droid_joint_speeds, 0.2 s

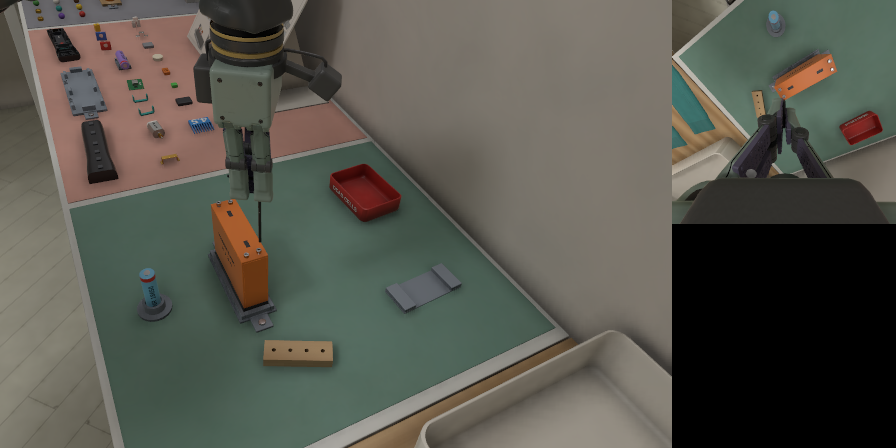R joints -53 106 71 110 68 102 -32, 653 -42 208, 0 0 -100, 51 86 0, 2. Torso joints 598. Base. Camera 499 -463 551, 40 63 -66, 88 -47 9

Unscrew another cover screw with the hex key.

[0.00, -0.01, 0.00, -0.04, 0.01, 0.02, 2.17, 1.00, -0.002, 0.000, 0.000, 0.00]
